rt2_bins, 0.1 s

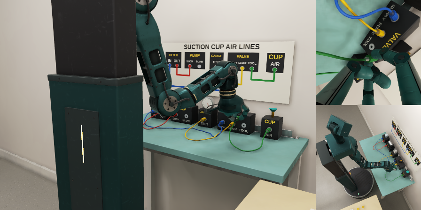R 472 -218 82, 73 -7 -68, 68 1 73, 23, tips 0 29 105, 13 7 150, -13 8 150. Base. Camera -672 -518 376, 84 50 -20, 51 -86 0

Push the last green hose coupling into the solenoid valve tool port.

0 129 127 128 128 128 125 241 128 128 128 128 128 128 128 128 128 128 128 128
